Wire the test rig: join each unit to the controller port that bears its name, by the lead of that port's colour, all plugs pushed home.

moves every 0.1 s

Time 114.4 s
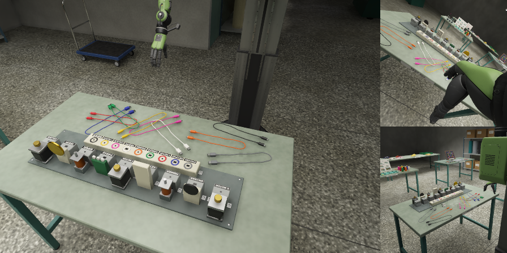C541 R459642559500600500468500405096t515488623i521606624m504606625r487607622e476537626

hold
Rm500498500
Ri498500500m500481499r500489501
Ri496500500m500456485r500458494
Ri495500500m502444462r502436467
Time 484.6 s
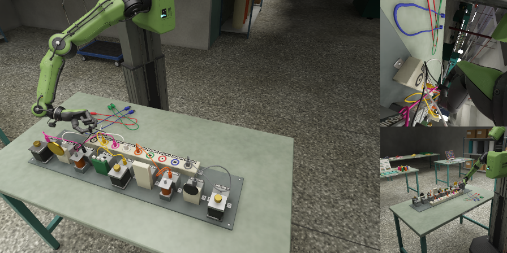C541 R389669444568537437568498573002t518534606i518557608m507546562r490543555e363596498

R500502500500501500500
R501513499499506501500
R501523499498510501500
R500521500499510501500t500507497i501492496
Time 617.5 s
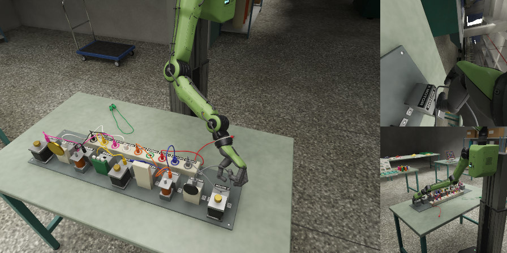C541 R532673374468571437589500455013t518527606i518567608m506543574r490540567e485613470

hold
hold
hold
R500499500
Rt500505500i500495500
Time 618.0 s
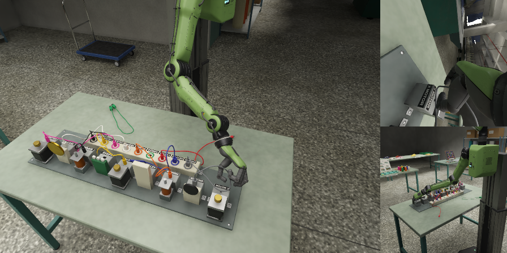C541 R532673374468571437589500455013t518527606i518567608m506543574r490540567e486613470

hold
Ri500495500
Ri501495500
Rt500501500i501495500
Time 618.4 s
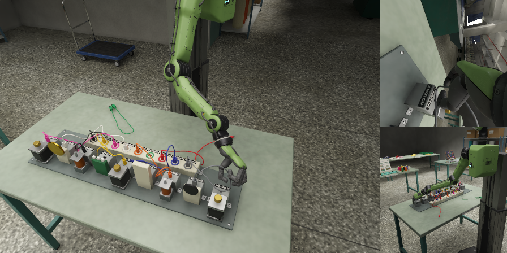C541 R532673374468571437589500455004t518532606i518561608m506543574r490540567e485613470

Rt500501500i501495500
Rt500503500i500495500
Rt500503500i500495500
Rt500504500i500495500
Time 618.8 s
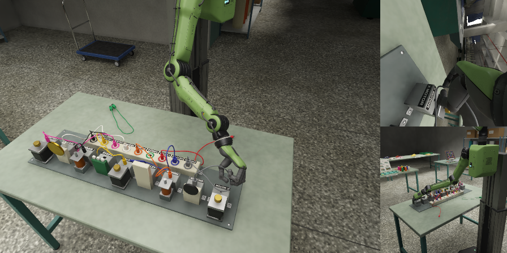C541 R532673374468571437589500455000t518535607i519555608m506543574r490540567e485613470

Rt500503500i501495499
Rt500503500i501495499
Rt500503500i501495499
Rt500504500
Rt500505500i500497499
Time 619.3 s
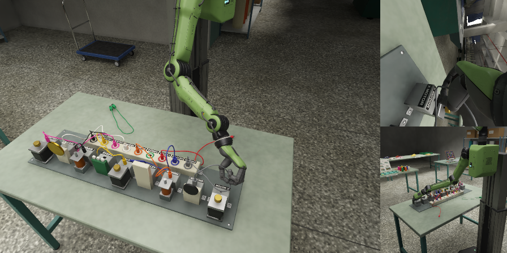C541 R532673374468571437589500455000t518538607i520550608m506543574r490540567e485613470

Rt500505499
Rt500506499
Rt500506498
R501500502
R503500508501500500500t501507498
R505500514502499500500t501504497i501497497r500500499
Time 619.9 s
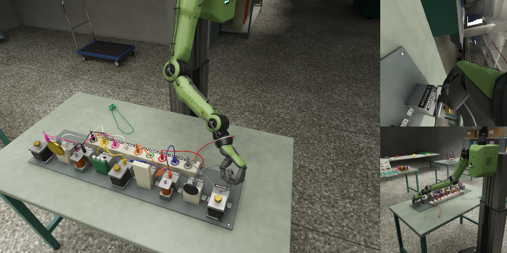C541 R532673375468572438589501455000t517541608i519551609m506543574r490540567e485614471

R506500517t502507495i502494495m500500498r500500497
R505501517502499499500t502510493i502490493m500500497
R505506515502499499500t502511493i502489493m500500497r500500497
R505510514502498499500m500500497r500500497
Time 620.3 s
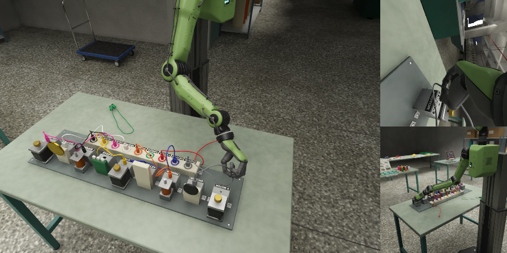C541 R534673381470573439590501456000t517542607i521551608m506543572r490540564e483615475

R506512514m500500497
R505511512502498500500m500500497r500500497
R502506507m500500497r500501497
Rm500500497
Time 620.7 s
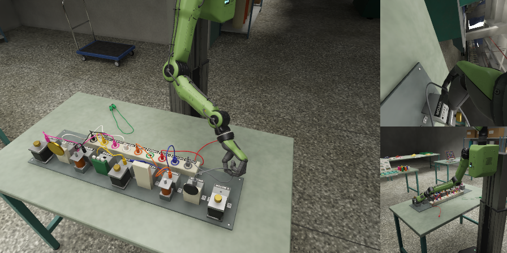C541 R536678387471575440591502459000t516542607i519551608m506543568r490540560e483617477

Rm500500497r500501497
Rm500500497
Rm500500497r500501498
Rt502509494i502491494m500500499
Rt501500499i500502498m500500502r500500502
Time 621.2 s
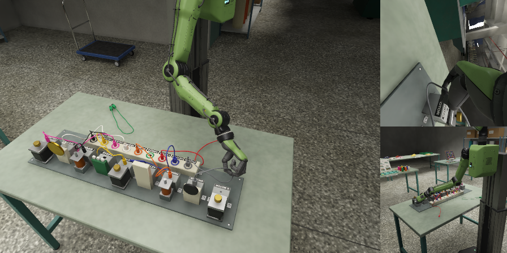C541 R536678387471575440591502459000t516541607i519551608m506543564r490542557e483617477

Rt500486501i498516500m500500505r501498506
Rt500479500i497523500m500500509r500498508
hold
Rt500488500m500500506r500500504
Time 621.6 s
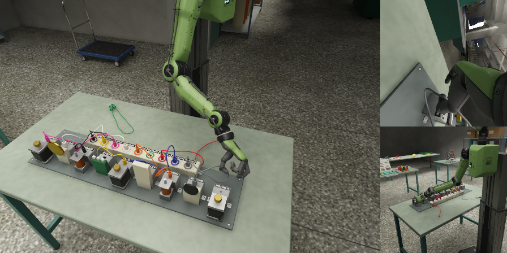C541 R536678387471575440591502459021t516522607i517573608m506543573r490540565e483617477

Rt500495500
hold
hold
hold
R497499503t499494503i499506503
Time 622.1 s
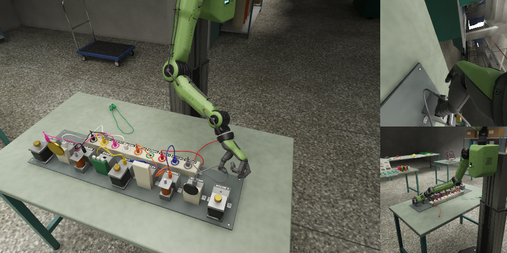C541 R536678387472575440591502459025t516519607i516574608m506543575r490540566e483617477

R495499507t499490510i499513512
R495497514501499500500t499489512
R498494521502499499500
R503490523502499499500t499497504i500501502
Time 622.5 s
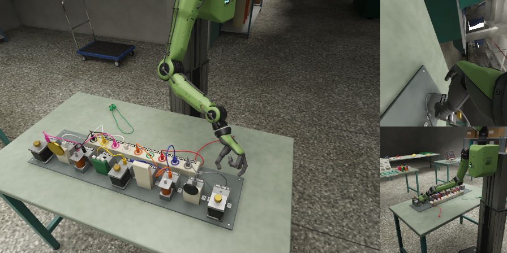C541 R535676394473576441592501460043t515507619i515587620m506543575r490540566e478617480

R507487522502499500500t499499501
R508486521502499500500
R507487520502499500500
R504492513t501500500
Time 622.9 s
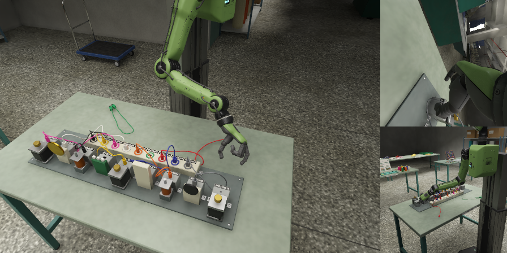C541 R538670402474578443592502461043t514507620i515587620m506543575r490540566e474617484

hold
R500500501
hold
R501500501500501499500t500502497i500496494
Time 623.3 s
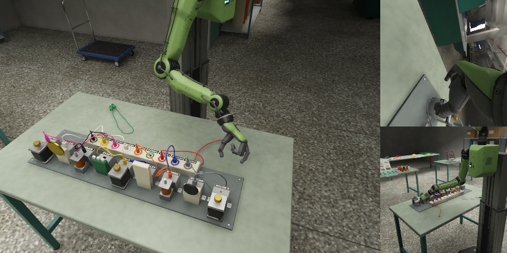C541 R538670403474578443592502461043t515507620i515587620m506543575r490540566e473617485

R501501507503504495500t501510488i501488488
R501502515506508490500t501511487i501489488
R501502522509511485500t501510490i502490493
R502502525511514481500t501508496i501492498
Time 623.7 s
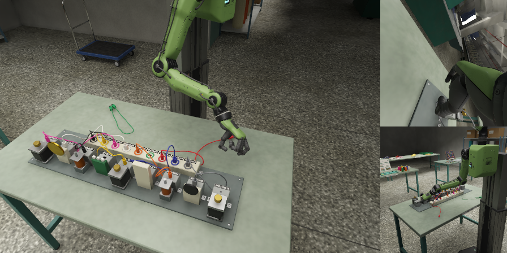C541 R539671410482587454586491449024t517519607i517573608m506543575r490540566e471617488

R502503526512516481500t500504499i500495500
R503504527513516481500i500495500
R503504527514517481500t500501500
R502503527514517482500
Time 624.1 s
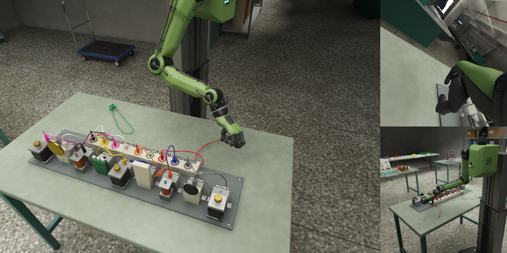C541 R541673423499597475566482427017t517523606i517567608m506543575r490540566e466616493

R501504526514517483500t501504500
R501505526514517483500t500501500i500498500m500500499
R500506526515518484500t500504499i501496499m500500498r500500499
R499508525515518485500t500501500i500499500m500501500r500501500
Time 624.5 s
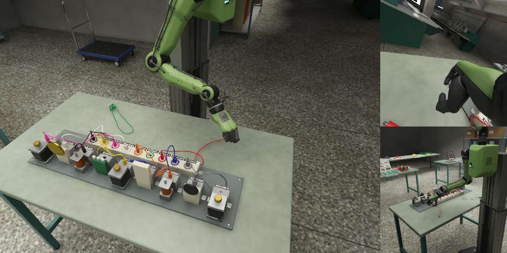C541 R541675434520598494540487409013t517526606i518565607m507543573r490540566e462616499

R499508521512515488500t500501500i500501500
R499507516509512491500m500500501r500500501
R500504509506507495500
Ri500501500
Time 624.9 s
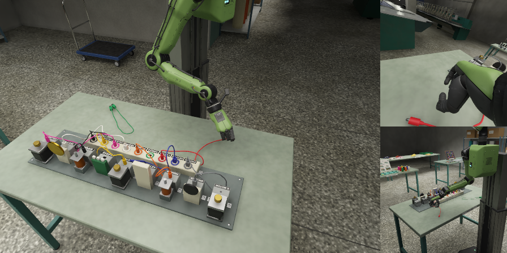C541 R542678440530595502525494403014t517526606i517566608m507543574r490540566e461616504

hold
R500500500
B499500501
B490500510
B475499525
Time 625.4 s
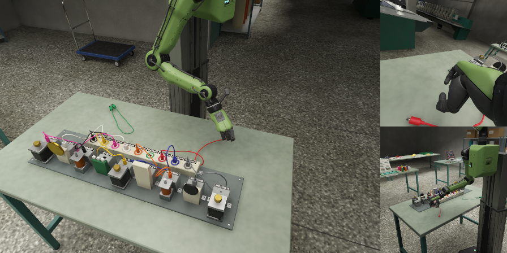C541 R542678441530595502526494404014t517526606i517567608m507543574r490540566e461616505

R499499502 B462499539
B457498542
B461499538
B474499525
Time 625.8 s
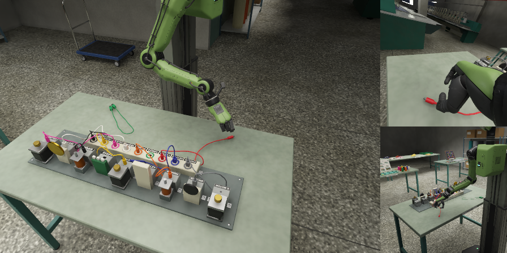C541 R542678455530595505536494407014t517526606i517567608m507543574r490540566e454616509

hold
hold
R503502498
hold
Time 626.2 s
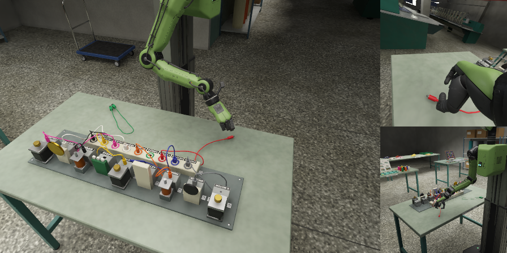C541 R542678457529595506539494408014t517526606i517567608m507543574r490540566e453616509

hold
hold
hold
hold
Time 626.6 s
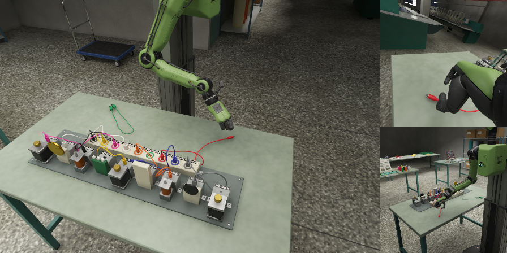C541 R541678457530595506538494408014t517526606i517567608m507543574r490540566e453616509

R501502500
R500507501e500507500
R499513501e499514500
R500516500e499517499
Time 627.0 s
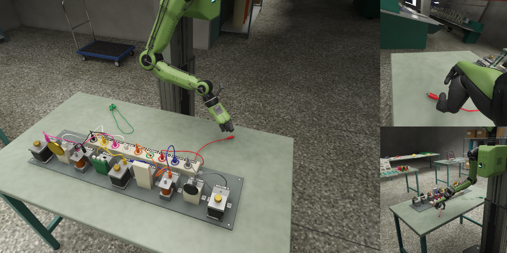C541 R541681457530595506538494408014t517526606i517567608m507543574r490540566e453619509

R500513499e499514499
hold
hold
R500500501
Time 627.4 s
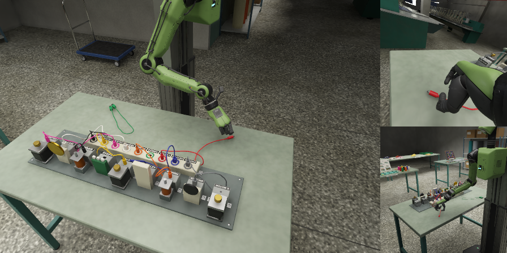C541 R541684457530595506538494408014t517526606i517567608m507543574r490540566e453623509

hold
hold
R506514500501500500500
R512526501
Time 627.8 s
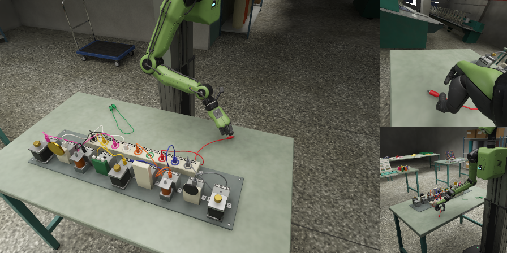C541 R542687457530595507538495408014t517526606i517567608m507543574r490540566e455624510

R512525502502500499500
R508518502
R504513501501500499500
R502511500
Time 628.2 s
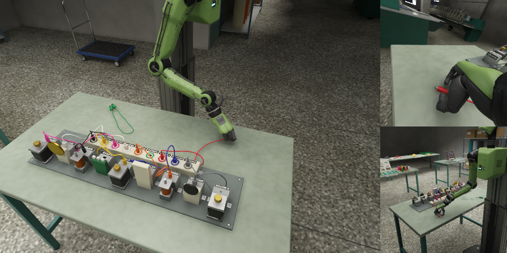C541 R546696458531595508538496408014t517526606i517567608m507543574r490540566e462627513

R500509500
R500506500
hold
hold
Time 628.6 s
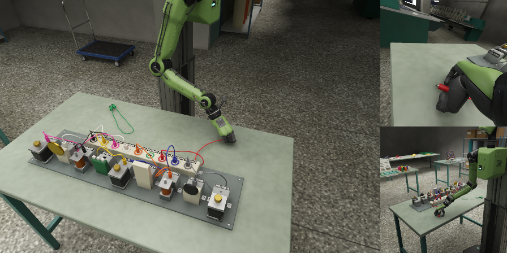C541 R546698458531595508538496408013t517527606i517567608m507543574r490540566e463628513

hold
Rt500504500i500495500
hold
hold
Rt500503500i500495500
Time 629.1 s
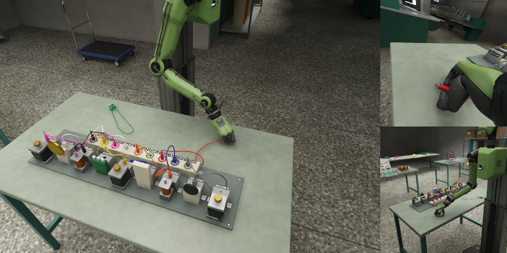C541 R546698458531595509538496408009t517530606i518563608m507543574r490540566e463628513

Rt500502501i500495500
hold
Rt500502501i501495500
Rt500499500i500499500
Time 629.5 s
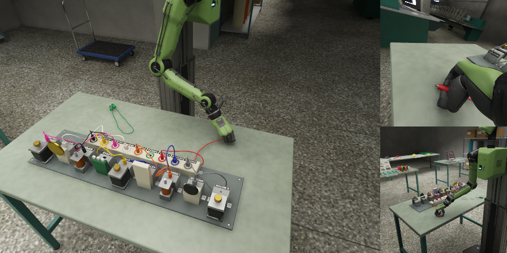C541 R546698458531595509538496408004t517532606i518559608m507543574r490540566e463628513

Rt500501499i500497498m500500499r500500499
Rt501504498i501496497m500500497r500500497
Rt501505498i501495497
Ri501496498m500500497r500500497
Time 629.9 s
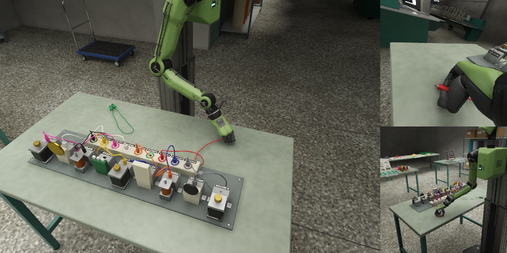C541 R546698458531595509538496408002t518533606i519558607m507543572r490540564e463628513

Rt500502499i501496499m500500497r500500497
Ri500497499m500500497r500500497
Rm500500497r500500497
Rr500501498
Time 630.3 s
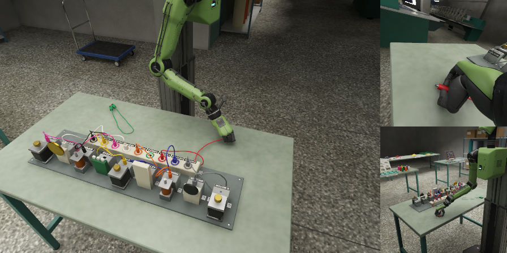C541 R546698458531595508538496408002t518534606i518558608m507543568r490540561e463628513

Rm500501498
hold
hold
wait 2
R500486500t499503499i501494497
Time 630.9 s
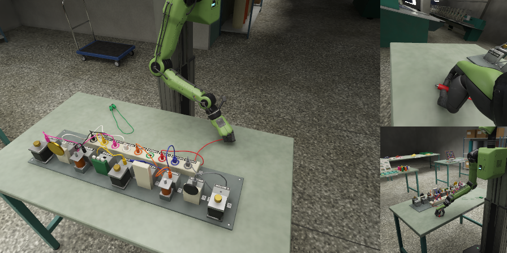C541 R546698458531595509538496408002t518534606i518558608m507544566r490541559e463628513

R500472498498499500500t500505498i502492496m500500499r500501499
R499465491492494501500m500500498r500501498
R499466483486487503500t501507497i502491496m500500497
R499471477483484505500r500501498
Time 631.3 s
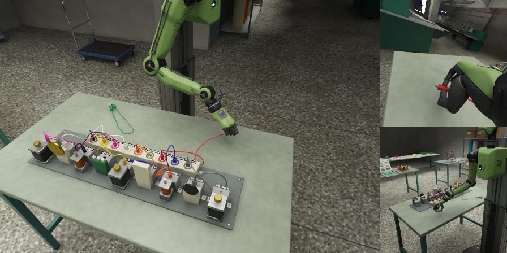C541 R546683452528596498550484415002t518534606i520557608m507544564r490542558e457624508

R499477475481482505500
R498480475480482506500
R498481475480482507500i501491495m500501499r500500499
R499483474480483507500i501492495
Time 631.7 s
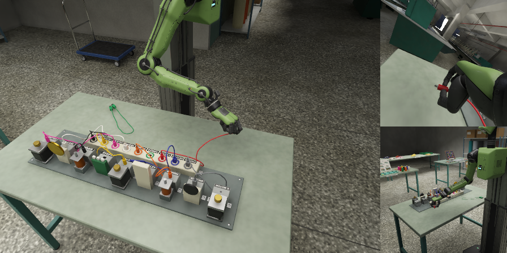C541 R545675441522595477573468439002t518534606i520557608m507545563r490543556e452619499

R498485472480484508500t501508496i501490494
R498487471480485509500t501510495i501489493
R498488469479485509500t501509496i501490494
R497489468479486509500t501510495i501489493
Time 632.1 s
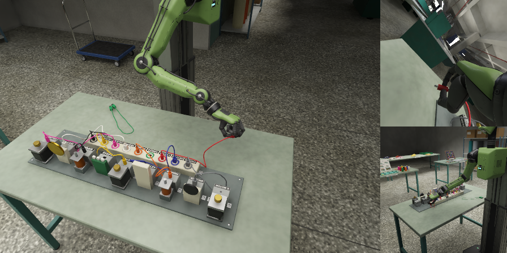C541 R543669427518586453588465468002t518534606i521557608m507545563r490543556e451614490

R496491467478487510500t501507497i499492496
R496492465478488511500
R495493463478489511500
R495494460477490511500
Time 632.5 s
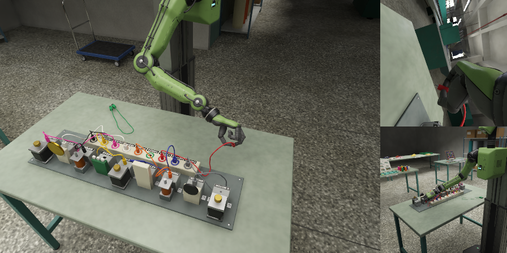C541 R541665411516570430597474496002t518534606i518557608m507545563r490543556e452611483

R494495457477491512500
R493496454477494513500
R492498453478496513500
R493500458481498511500t501508496i502491495
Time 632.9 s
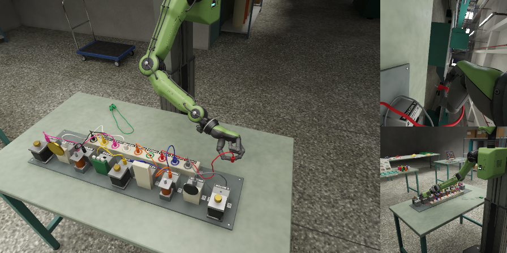C541 R537662390512545412599494510002t518534606i518557608m507545563r490543556e459611478

R495501468486500509500t501509495i502490494
R497500482493501505500t501508496i502491495
Rt501507497i502492495
hold
